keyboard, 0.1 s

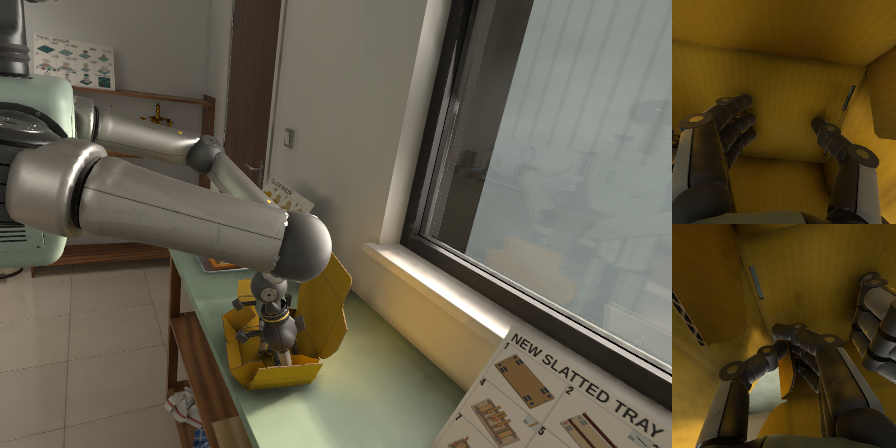R -16 632 811, 27 95 13, -24 -6 97, 0, tips 0 -4 142, 23 -4 142, 0 10 148, -23 6 145. L -86 649 931, 1 100 -1, -36 1 93, 65, tips 0 41 145, 23 -43 147, 0 -41 147, -23 -41 146. Base. Camera 669, 5 31 95, 99 -15 0

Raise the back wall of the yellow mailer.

R> d1 f3 w2 e1 j1 middle 0 2 2 L> x1
